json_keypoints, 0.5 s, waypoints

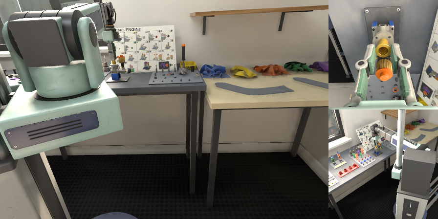R 286 527 981, 0 0 -100, 48 88 0, 25. Base. Camera 68 -543 1161, 39 81 -44, 89 -45 -5
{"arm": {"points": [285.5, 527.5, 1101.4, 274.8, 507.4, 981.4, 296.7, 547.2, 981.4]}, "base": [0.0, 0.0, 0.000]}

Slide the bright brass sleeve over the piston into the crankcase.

{"arm": {"points": [285.7, 527.4, 1085.8, 280.9, 518.3, 965.8, 290.7, 536.2, 965.8]}}
